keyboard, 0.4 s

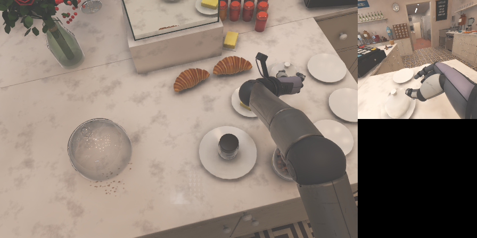R 275 709 537, 25 54 81, 96 -1 -30, 18, tips 13 18 105, 13 61 106, 6 37 62, -9 34 56. Camera 847, -8 87 49, 100 9 0

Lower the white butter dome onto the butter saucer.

> d6 f28 w30
